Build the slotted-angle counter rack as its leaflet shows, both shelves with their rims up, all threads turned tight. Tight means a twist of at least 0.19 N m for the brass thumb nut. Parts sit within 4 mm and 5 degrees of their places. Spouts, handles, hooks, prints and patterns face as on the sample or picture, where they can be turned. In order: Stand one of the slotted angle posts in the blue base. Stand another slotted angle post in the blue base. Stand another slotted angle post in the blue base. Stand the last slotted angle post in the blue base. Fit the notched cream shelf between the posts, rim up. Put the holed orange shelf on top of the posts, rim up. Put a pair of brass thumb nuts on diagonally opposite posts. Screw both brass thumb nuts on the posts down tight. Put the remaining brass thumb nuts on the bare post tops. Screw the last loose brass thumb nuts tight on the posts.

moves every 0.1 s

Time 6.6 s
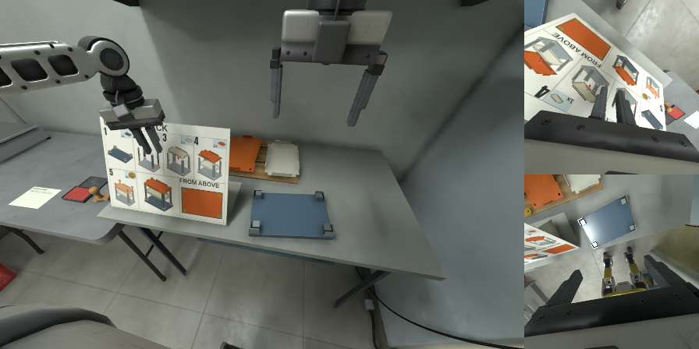C544 R515535318500600500597500476110e573491276 L421573349500600500402500479016e381517289

B500500520
R499500500 B500500528
L499500499 B500500536
B500500544
R499500500 B500500551
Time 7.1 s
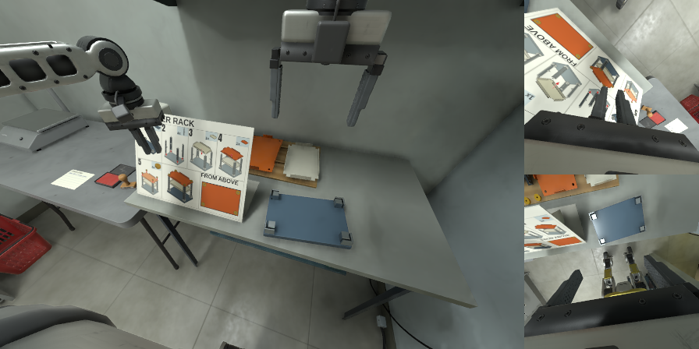C544 R515535318500600500597500476110e574491275 L421573348500600500402500479016e382517290

L499500500 B500500558
B500500563
B500500568
B500500572
B500500576
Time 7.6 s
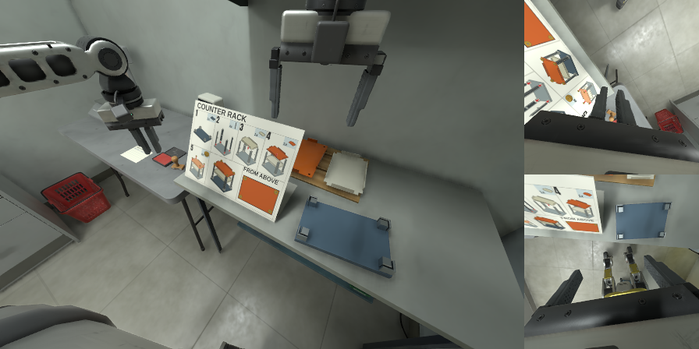C544 R515535318500600500597500476110e574491274 L421573348500600500402500479016e383517291

B500500579
L499500499 B500500580
B500500581
B500500581
B500500580
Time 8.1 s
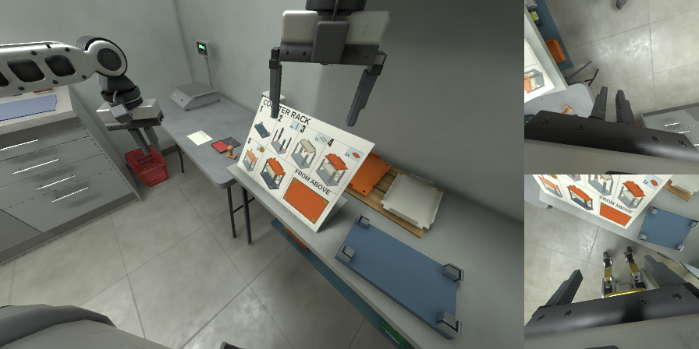C544 R515535318500600500597500476110e574491274 L420573348500600500402500479016e383518291

B500500578
B500500575
B500500571
B500500566
L501500500 B500500561
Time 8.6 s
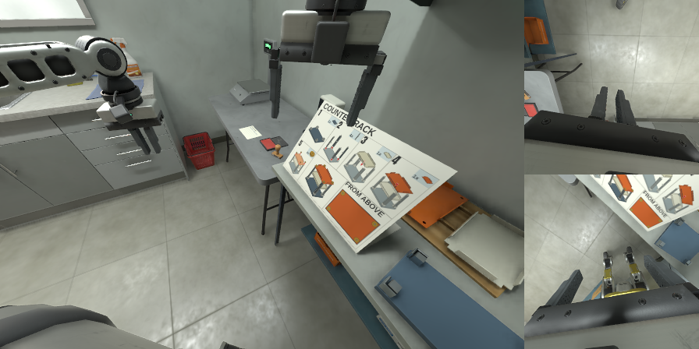C544 R515535318500600500597500476110e574491275 L420573348500600500402500479016e382518290

B500500555
L501500501 B500500548
B500500541
B500500534
B500500526
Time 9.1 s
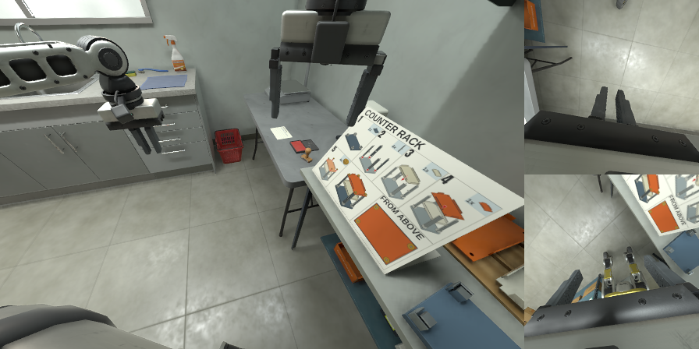C544 R515535318500600500597500476110e573491276 L421573348500600500402500479016e381517289

R501500500 L501500500 B500500517
B500500508
B503500502
R501500500 B512500500
B524500500
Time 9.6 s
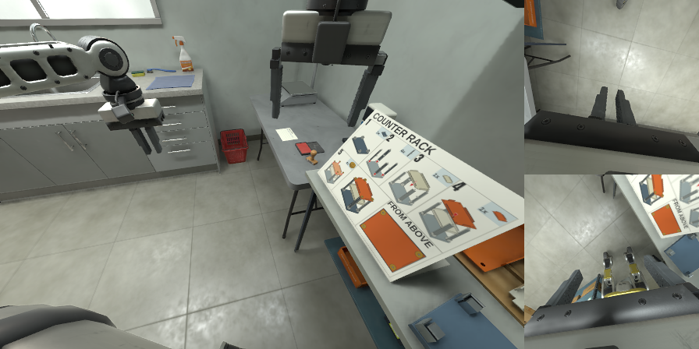C544 R515534318500600500597500476110e573492277 L421572349500600501402500479016e381518289

B536500500
B546500500
B554500500
B560500500
B563500500
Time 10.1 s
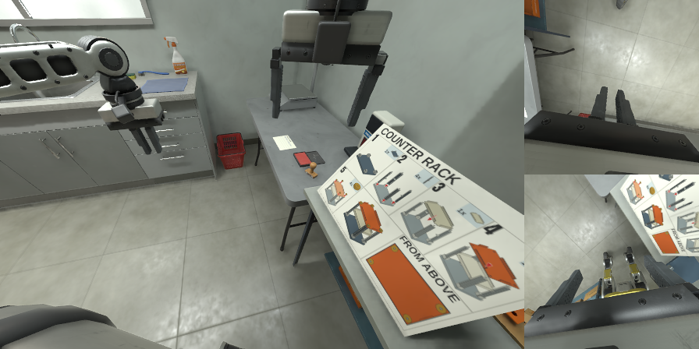C544 R515535318500600500597500476110e572492273 L421573348500600500402500479016e380517285

B564500500
B563500500
B559500500
B553500500
B546500500
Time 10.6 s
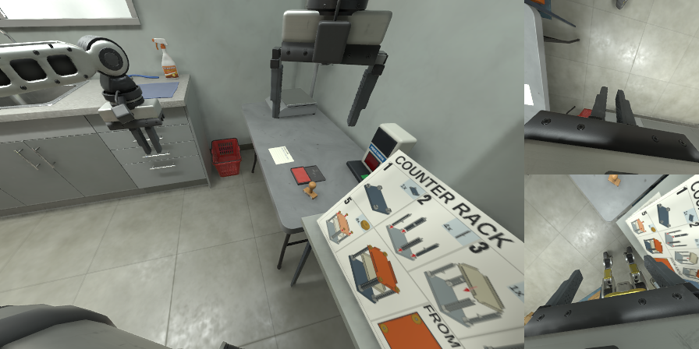C544 R515535318500600500597500476110e572491274 L421573348500600500402500479016e380517285

L500499499 B536500500
B525500500
B513500500
B503500499
B499500495
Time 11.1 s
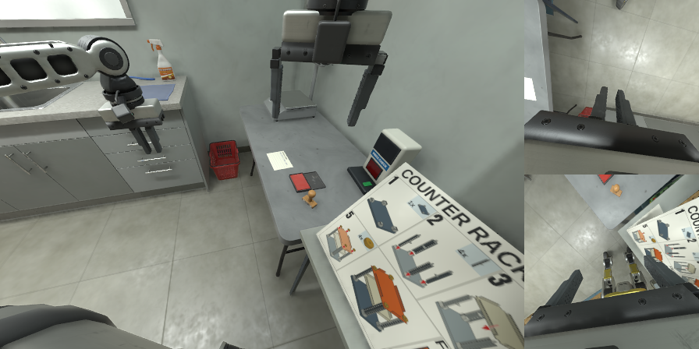C544 R515535318500600500597500476110e573491276 L421573348500600500402500479016e381517288

B499500488
B500500481
B501500475
L501500500 B501500469
B501500463
